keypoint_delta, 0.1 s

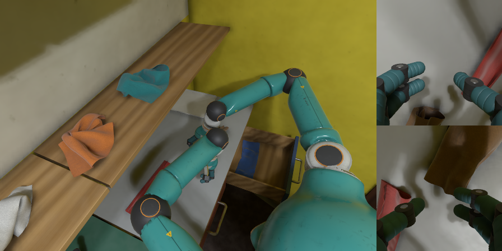R -11 758 591, -30 95 1, 95 30 -8, 34, tips 0 -26 145, 12 25 147, -12 25 147. L -24 756 466, -31 95 3, -95 -32 7, 34, tips 0 26 146, 12 -25 147, -12 -25 147. Base. Camera 1659, -5 71 70, 100 7 0

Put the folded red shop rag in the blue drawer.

R480501474504502514512502500t500500500i500500500m500500500 L463501476505502515512501500t500500500i500500500m500500500 B500500500
